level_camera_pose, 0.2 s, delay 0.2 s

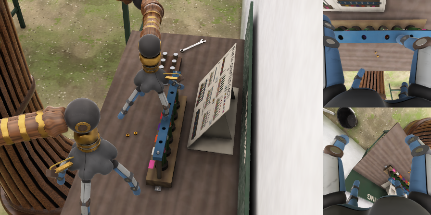R -195 948 644, 0 100 0, 17 0 99, 195, tips 0 -110 179, 109 0 179, 0 109 179, -109 0 179. L -55 1117 1139, 0 100 0, 57 0 -82, 142, tips 0 85 179, 142 0 161, 0 -77 179, -146 0 158. Base. Camera 1328, -1 71 71, 100 2 0
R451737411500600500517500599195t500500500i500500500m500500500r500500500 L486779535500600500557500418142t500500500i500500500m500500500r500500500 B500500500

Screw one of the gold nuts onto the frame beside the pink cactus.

L475781537500600501556501417112t500487500i503500497m500519500r499500499
